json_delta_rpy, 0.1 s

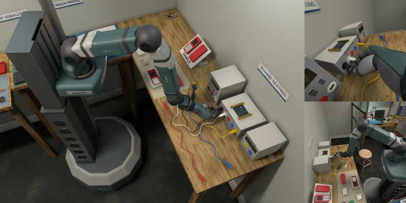R 690 -101 846, 73 44 -53, 44 -89 -12, 0, tips 15 39 124, 16 54 125, 7 45 65. Base. Camera 393 -764 1908, -1 56 -83, 100 -1 -2

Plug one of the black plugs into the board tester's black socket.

{"arm": {"position": {"x": 0.3, "y": -0.4, "z": 0.1}, "rotation": {"roll": 0.0, "pitch": 0.0, "yaw": -0.2}, "grip": 0.05, "thumb": {"thumb_x": 0.1, "thumb_y": -4.0, "thumb_z": 0.9}, "index": {"index_x": -0.5, "index_y": 3.9, "index_z": 0.9}}}
